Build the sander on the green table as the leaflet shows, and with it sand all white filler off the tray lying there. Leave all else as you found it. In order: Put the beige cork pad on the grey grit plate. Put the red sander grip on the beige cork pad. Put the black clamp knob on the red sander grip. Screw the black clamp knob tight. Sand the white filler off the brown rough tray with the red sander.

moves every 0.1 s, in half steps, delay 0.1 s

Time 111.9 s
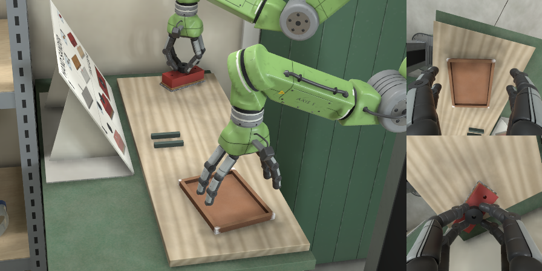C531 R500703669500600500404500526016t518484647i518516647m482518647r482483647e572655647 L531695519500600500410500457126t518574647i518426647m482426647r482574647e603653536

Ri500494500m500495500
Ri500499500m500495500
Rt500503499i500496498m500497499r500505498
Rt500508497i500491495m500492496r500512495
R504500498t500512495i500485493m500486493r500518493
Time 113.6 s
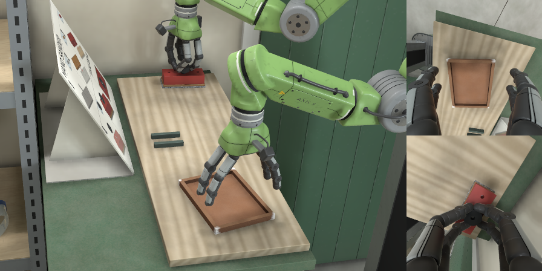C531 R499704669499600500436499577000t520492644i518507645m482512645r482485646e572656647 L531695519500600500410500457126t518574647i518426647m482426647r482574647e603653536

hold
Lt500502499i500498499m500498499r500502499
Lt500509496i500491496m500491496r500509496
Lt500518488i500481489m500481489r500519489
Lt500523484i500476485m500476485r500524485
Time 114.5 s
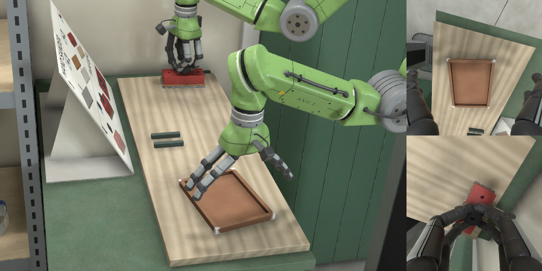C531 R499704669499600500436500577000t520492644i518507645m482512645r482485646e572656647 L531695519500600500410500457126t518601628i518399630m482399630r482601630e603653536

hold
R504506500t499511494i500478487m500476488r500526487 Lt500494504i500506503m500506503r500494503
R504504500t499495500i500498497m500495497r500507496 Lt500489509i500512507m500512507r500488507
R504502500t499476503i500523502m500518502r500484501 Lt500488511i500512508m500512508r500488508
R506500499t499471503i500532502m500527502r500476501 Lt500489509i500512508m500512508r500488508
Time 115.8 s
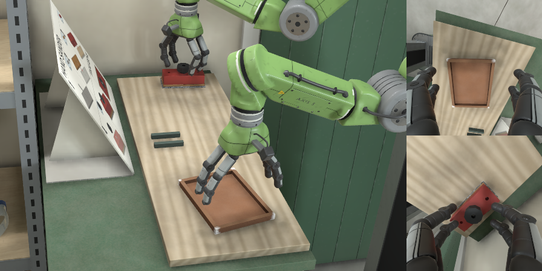C531 R500703669500600500413500550063t518460646i518539646m482540647r482460646e572656647 L530695519500600500410500457126t518581642i518420643m482420643r482580643e603653536

R502498499500396500500
R501498497500396500500 L501500502
R501498497500396500500 L498510514
R502498499500396500500 L493520527
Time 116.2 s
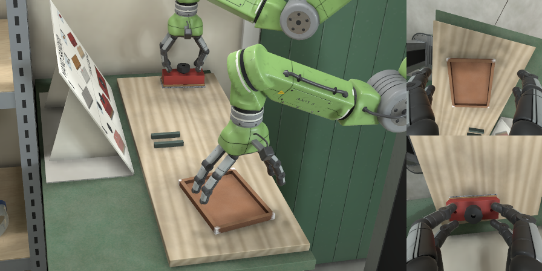C531 R500703669499600500403499478062t518461646i518539646m482539647r482461646e573655647 L530696519500600500410500457126t518584640i518416641m482416641r482584641e603653536

R502500499500396500500 L491526535
R502498499500396500500 L490526537
R502498499500394500500 L492526536
R504498498500396500500 L492526536
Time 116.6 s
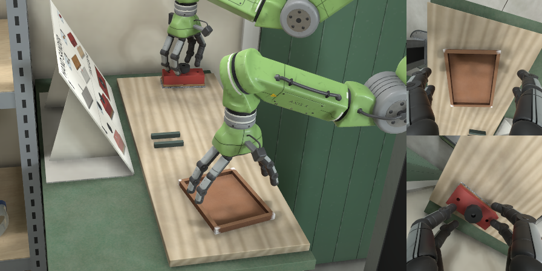C531 R500703669500600499444500417062t518461646i518539646m482539647r482461646e573653647 L528701526501600500410500457126t518584641i518416641m482416641r482584641e602655538

R503498497500396500500 L491526535
R501500497500402500500 L491526535
R502508499500438500500 L494526525
R502516499500476500500 L498524514
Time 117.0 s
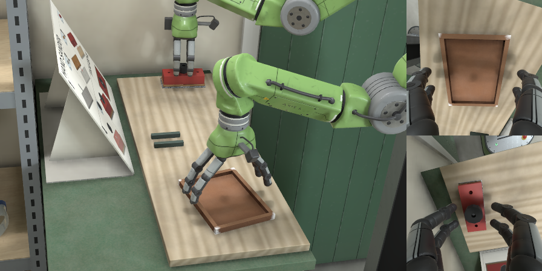C531 R500703668501600499511499401062t518461646i518539646m482539647r482461646e572652647 L526707534501600500410500457126t518584641i518416641m482416641r482584641e602656540

R502520499 L501522506
R502522499501500502500 L503520501
R504522498 L502520499
R504518498 L502518499
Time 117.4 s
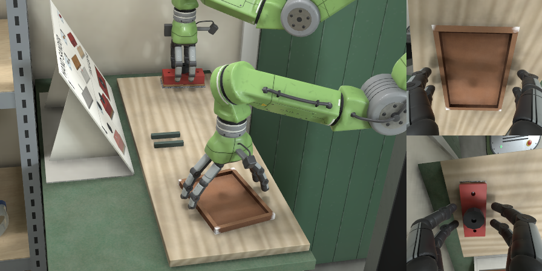C531 R499708669500600500515500401062t518461646i518539646m482539647r482461646e573653647 L525712535501600500410500457126t518584641i518416641m482416641r482584641e602657540

R504510498 L502510499
hold
R502500499
hold
hold
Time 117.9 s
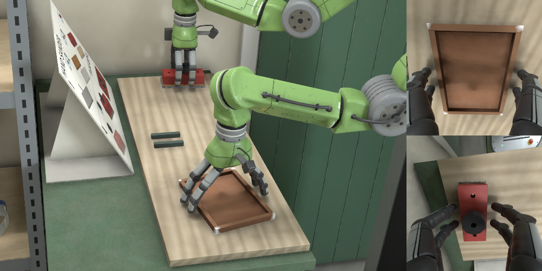C531 R500710668500600500515500401062t518461646i518539646m482539647r482461646e573654647 L525714535500600500410500457126t518584641i518416641m482416641r482584641e602658540

hold
L504498498
L505498498
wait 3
Rt500505500i500495500m500495500r500505500 Lt500493504i500506504m500506504r500494504
hold
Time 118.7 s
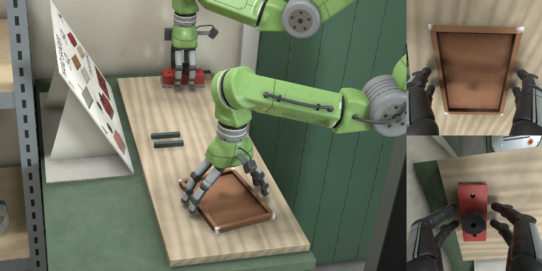C531 R500710668500600500515500401062t518461646i518539646m482539647r482461646e573654647 L526714535500600500410500457126t518584641i518416641m482416641r482584641e602658540

Rt500505500i500495500m500495500r500505500 Li500506504m500506504r500493504
Rt500505500i500495500m500495500r500505500 Li500507503m500507503r500493503
Rt500505500i500495500m500495500r500505500 Lt500499501i500508502m500508502r500493502
Rt500505500i500495500m500495500r500505500 Lt500498501i500507502m500507502
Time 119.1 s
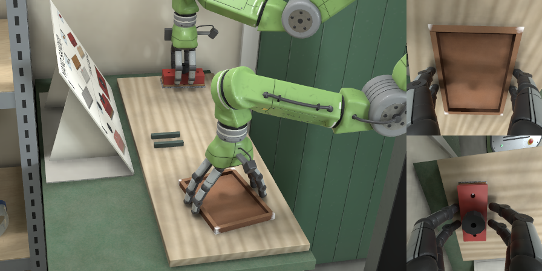C531 R500710668500600500515500401051t518467647i518534647m482534647r482466646e573654647 L526714535500600500410500457126t518578644i518422645m482422645r482577645e602658540

Rt500505500i500495500m500494500r500505500 Lt500497502i500498500m500502501r500502500
Rt500499500i500495500m500494500r500505500 Lt500496502
Rt500501500i500499500m500499500r500501500 Lt500494502i500515504m500514504r500484505
Rt500515496i500481495m500480494r500519495 Lt500478505i500540506m500539506r500459507
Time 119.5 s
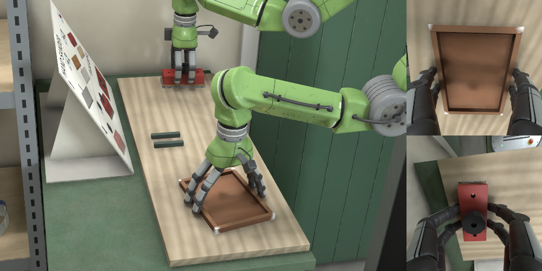C531 R500710668500600500515500401044t518469647i518529647m482529647r482470647e573654647 L526713535500600500410500457126t518576646i518424646m482426646r482577645e602658540

Rt500529489i500463484m500462483r500538484 Lt500462506i500561501m500562501r500438502
Rt500537483i500452473m500451472r500549473 Lt500457505i500565498m500567497r500432499
Lt500458505i500565498
Rr500547474
R502482499 L504494505500502500500m500566498
R501456497 L506482513500506500500
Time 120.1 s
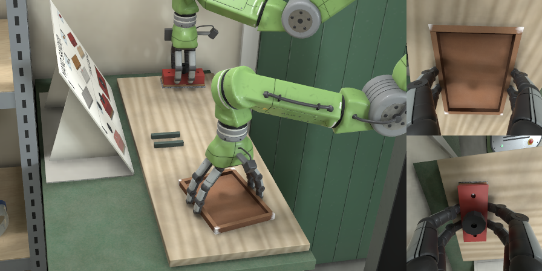C531 R500710668500600500515500401039t518472646i518527646m482528646r482473646e573654647 L526713535500600500410500457126t518574646i518429647m482429647r482573646e603658540

R501444482 L513478534500516500500
R502450455 L523488562502530499500
R502468427500498500500 L528502566502532499500
R501484401500496500500 L520514546500520500500
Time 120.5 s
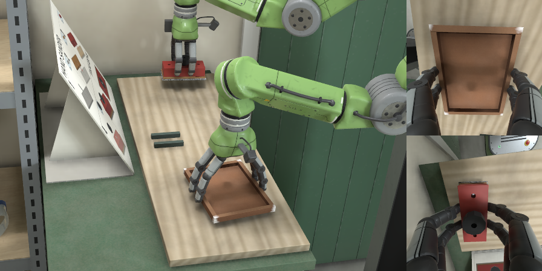C531 R499702665500600500515500401039t518472646i518527646m482528646r482473646e574652646 L528711542500600500405500468126t518574646i518429647m482429647r482573646e605658542

R499494386 L510516522501508502500
R499496380499498498500
R498496383499498498500
R499496384498496501500
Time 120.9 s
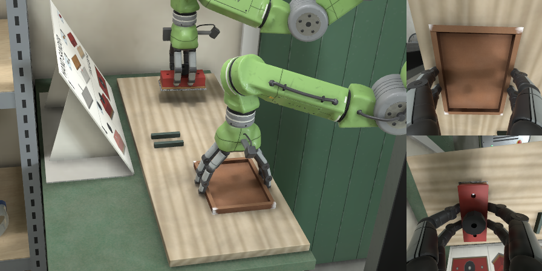C531 R499700643500600500517500401039t518472646i518527646m482528646r482473646e575653639 L530713549500600500403500477126t518574646i518429647m482429647r482573646e607659543

R500496384498496501500
R502496383498496501500
R500494384
R500496384498498501500
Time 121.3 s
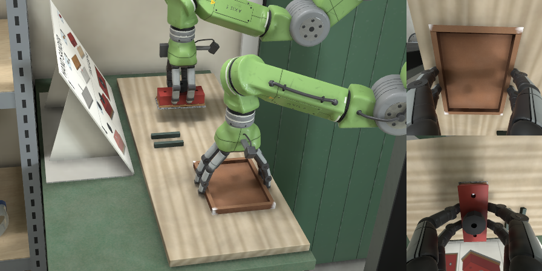C531 R499700619500600500519500402039t518472646i518527646m482528646r482473646e573653632 L530713549500600500403500477126t518574646i518429647m482429647r482573646e607659543

R499496384498496501500
R499496386
R499494384498496501500
R500496384
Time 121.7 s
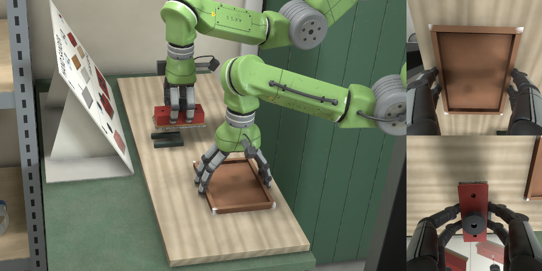C531 R498700595501600500521500402039t518472646i518527646m482528646r482473646e569651623 L530713548500600500403500477126t518573646i518429647m482429647r482573646e607659543

R501498390498498501500
R501504399498498501500
R500504426
R501500462498498501500
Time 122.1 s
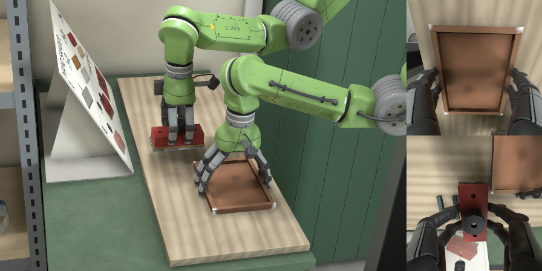C531 R498701572501600501523500403039t518472646i518527646m482528646r482473646e563647612 L530713548500600500403500477126t518574646i518429647m482429647r482573646e607659543

hold
hold
hold
hold
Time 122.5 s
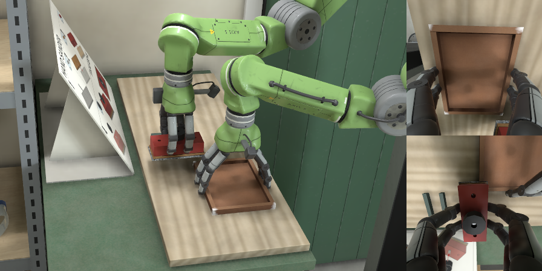C531 R498702567501600500524500403039t518472646i518527646m482528646r482473646e562646610 L530713548500600500403500477126t518574646i518429647m482429647r482573646e607659543

hold
hold
R498514501
R495528502
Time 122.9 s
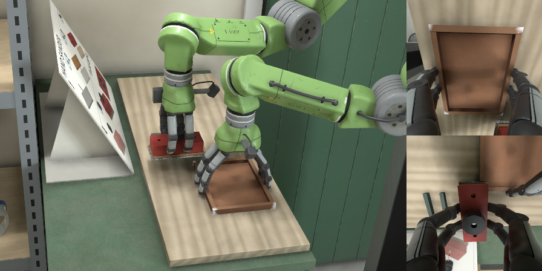C531 R498702567500600500524500403039t518472646i518527646m482528646r482473646e562646610 L530713548500600500403500477126t518574646i518429647m482429647r482573646e607659543

R497530503
R506518504
R545508513
R586502521
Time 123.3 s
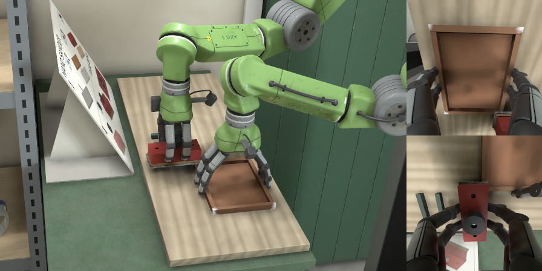C531 R497707567500600500524500403038t518472646i518527646m482528646r482473646e562646610 L530713548500600500403500477126t518573646i518429647m482429647r482573646e607659543

R611502527 Lt500460505i500566498r500433499
R606504527
R567502518
R520502506
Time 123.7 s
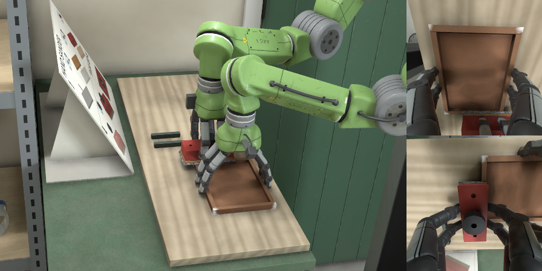C531 R518707572500600499524499403038t518472646i518527646m482527646r482473646e577655618 L530713548500600500403500477126t518574646i518429647m482429647r482573646e607659543

R461502491
R419502481
R395502477
R400502477
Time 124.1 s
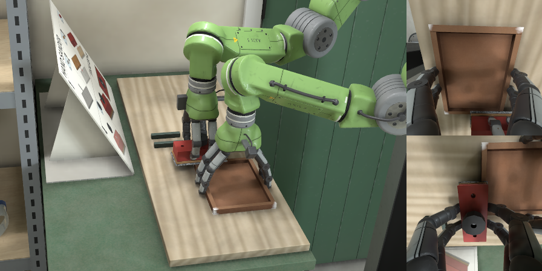C531 R508707570501600499524499403038t518472646i518527646m482527646r482473646e573653615 L530713548500600500403500476126t518574646i518429647m482429647r482573646e607659543

R439502486
R486500498
R545498513
R587498522
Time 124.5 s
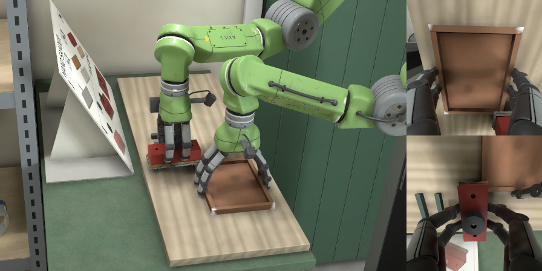C531 R497707567501600500524499403038t518472646i518527646m482527646r482472646e561646610 L530713548500600500403500477126t518574646i518429647m482429647r482573646e607659543

R611502527
R606502527
R569502517
R522502505
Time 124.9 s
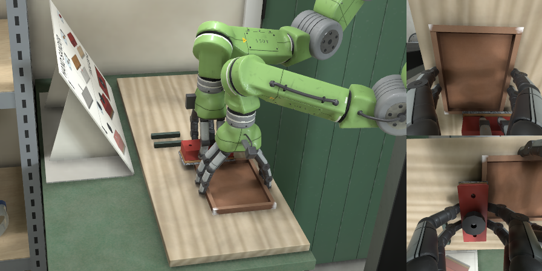C531 R517707572500600499524499403038t518472646i518527646m482527646r482472646e577655618 L530713548500600500403500477126t518574646i518429647m482429647r482573646e607659543

R465502490
R421502481
R395502477
R401502479
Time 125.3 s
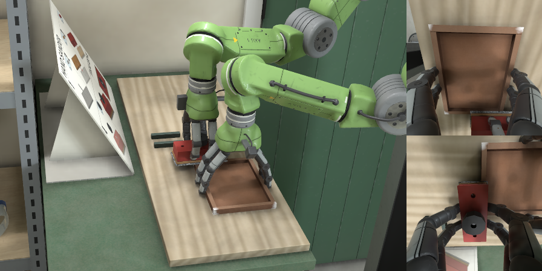C531 R508707570501600500524499403038t518472646i518527646m482527646r482472646e573653615 L530713548500600500403500477126t518574646i518429647m482429647r482573646e607659543

R439502486
R486498498
R544498511
R589498522
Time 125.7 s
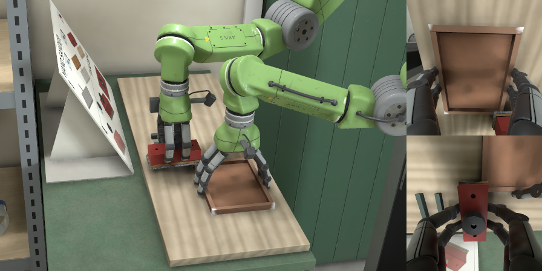C531 R497707568502600500524500403038t518472646i518527646m482527646r482472646e561646610 L530713548500600500403500477126t518574646i518429647m482429647r482573646e607659543

R611500527
R604502528
R569502517
R527500507
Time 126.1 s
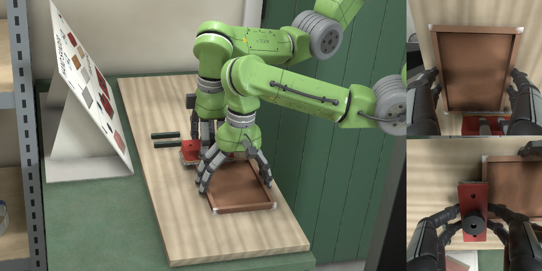C531 R517707573500600499524499403038t518472646i518527646m482527646r482472646e577655618 L531713548500600500403500477126t518574646i518429647m482429647r482573646e607659543

R504490500
R504482500
R517478503
R535484509
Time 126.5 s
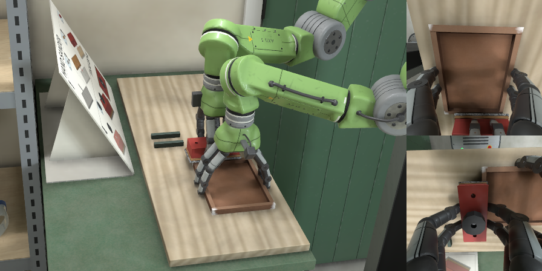C531 R519705573501600500524500403038t518472646i518527646m482527646r482472646e579655619 L530713548500600500403500477126t518574646i518429647m482429647r482573646e607659543

R542496512
R542508510
R527514506
R517516503
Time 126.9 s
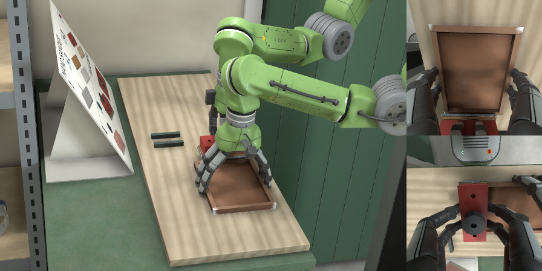C531 R527706575500600500524500403038t518472646i518527646m482527646r482472646e585657622 L530713548500600500403500477126t518574646i518429647m482429647r482573646e607659543

R542508510
R582504520
R609502528
R604502528
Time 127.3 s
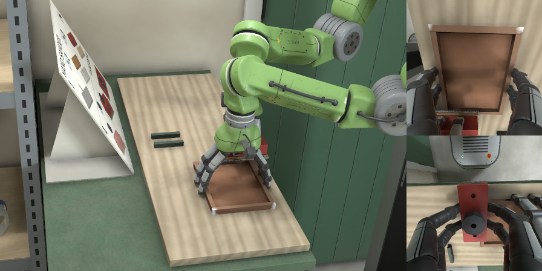C531 R537707577500600499524499403038t518472646i518527646m482527646r482472646e592659627 L530713548500600500403500477126t518574646i518429647m482429647r482573646e607659543

R569500517
R520502504
R460502489
R417502480
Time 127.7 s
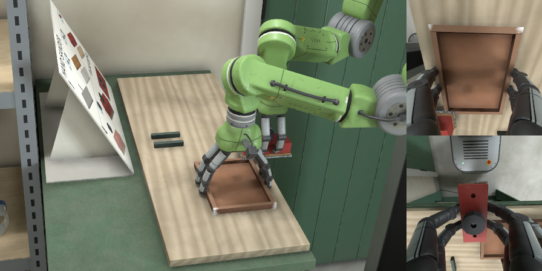C531 R548707580500600499524499403038t518472646i518527646m482527646r482472646e601660635 L530713548499600500403499477126t518574646i518429647m482429647r482573646e607659543

R395502475
R400502477 L500500500502500499500
R437502487 L500498500
R484500498 Lt500461505r500432499
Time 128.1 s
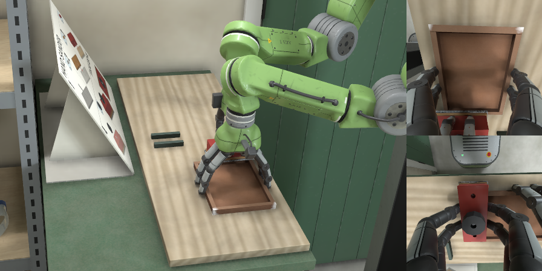C531 R528707575501600500524499403038t518472646i518527646m482527646r482472646e588658624 L530713548500600500403500477126t518574646i518429647m482429647r482573646e607659543

R542500512
R587502522
R609502528
R606502527
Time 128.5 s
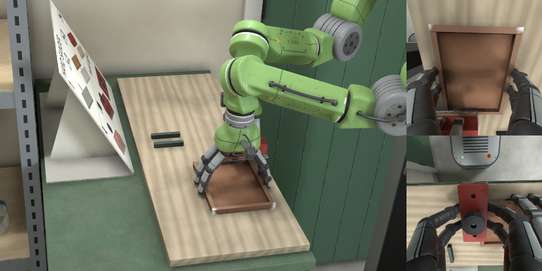C531 R537707577500600499524499403038t518472646i518527646m482527646r482472646e592659627 L530713548500600500403500477126t518574646i518429647m482429647r482573646e607659543

R570502519m500453474r500547473
R522502505
R462500489
R420500479
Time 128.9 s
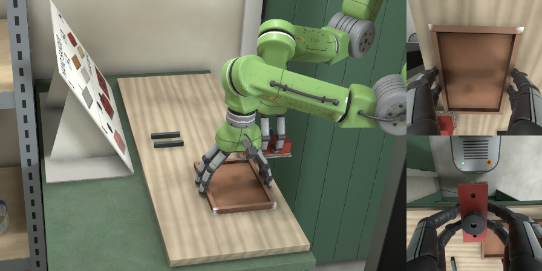C531 R548707580500600499524499403038t518472646i518527646m482527646r482473646e601661635 L530713548500600500403500477126t518574646i518429647m482429647r482573646e607659543

R396502474
R402502476
R437502487
R484500498
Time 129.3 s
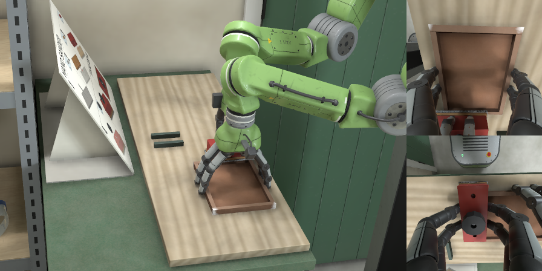C531 R528707575501600500524499403038t518472646i518527646m482527646r482473646e588658624 L530713548500600500403500477126t518574646i518429647m482429647r482573646e607659543

R543500513
R587502522
R611502527
R608502526
